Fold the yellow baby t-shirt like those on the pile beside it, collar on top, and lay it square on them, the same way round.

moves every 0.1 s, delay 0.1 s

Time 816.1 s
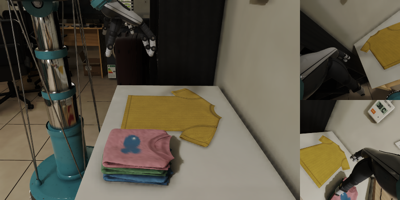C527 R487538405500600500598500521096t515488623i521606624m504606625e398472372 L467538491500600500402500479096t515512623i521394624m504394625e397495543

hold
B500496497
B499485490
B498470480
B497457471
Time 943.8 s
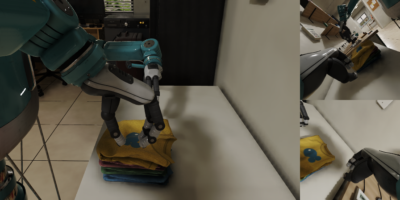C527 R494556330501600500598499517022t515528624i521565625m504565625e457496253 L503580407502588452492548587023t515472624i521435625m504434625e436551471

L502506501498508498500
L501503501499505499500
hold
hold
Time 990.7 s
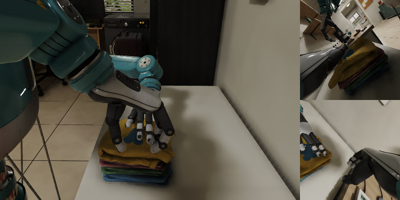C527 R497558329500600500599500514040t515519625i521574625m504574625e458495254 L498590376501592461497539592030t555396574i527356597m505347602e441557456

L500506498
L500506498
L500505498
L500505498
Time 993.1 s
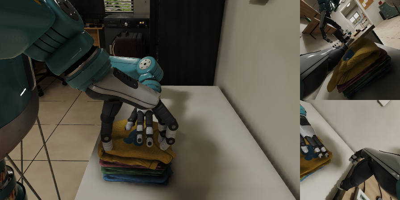C527 R496557329500600500599500515079t515500625i521594625m504594625e457494253 L498589375500592461495539592029t555396574i527357596m505347602e442557456

R499498499 L498482511502494502500
R499498499500499500500 L497479514503494503500
R498498500 L498479517503493503500
R498498500 L498479519503493503500
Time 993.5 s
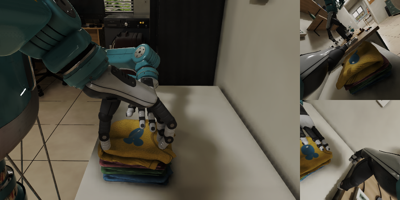C527 R495556328500600500599500516079t515500625i521594625m504594625e456494253 L497580381500594465485534593029t555396574i527357596m505347602e441554462

R498497500 L497481518503492503500
R499497499500499500500 L498483515503489503500
R499498499 L498485513504486503500
R498498499 L497486513504485503500
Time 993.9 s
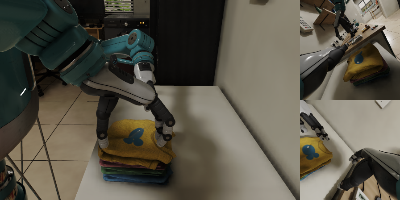C527 R494555328500600500599500517079t515500625i521594625m504594625e456493252 L496573388501596470468529590029t555396574i527357596m505347602e438551469

R498498500 L498486513504484502500
R498498500 L498486513504484502500
R498497499500499500500 L497487512505484503500
R498497499 L498487512505484503500
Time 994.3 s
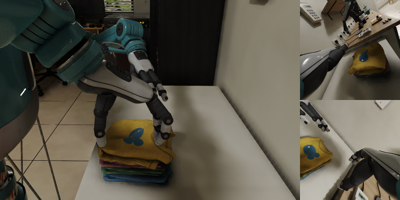C527 R493554328500600500598500517079t515500625i521594625m504594625e455493252 L495567394504597477447521582029t555396574i527357596m505347602e435548474

R498498500 L498487512504484503500
R499498500 L498489512504485503500
R499498499500499500500 L498490511504485503500
R498498499 L499490510504485503500
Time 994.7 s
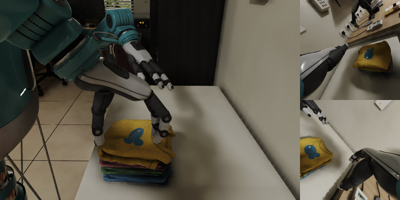C527 R493553328500600500598500518079t515500625i521594625m504594625e454492251 L495562399505599485428514568029t555396574i527357596m505347602e435546476

R498498499 L499491509504486503500
R499497500 L498492509504486502500
R499498500499499500500 L498493508504487502500
R498498500 L498495508504488502500
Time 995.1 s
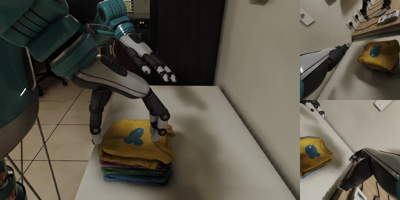C527 R492552327500600500598500519079t515500625i521594625m504594625e454492251 L494558403504600491415508552029t555396574i527357596m505347602e438546475

R499498499 L499495507504488502500
R499498499e499495500 L499496506504489502500
L499497505503490502500
R499499500 L499498506503490502500
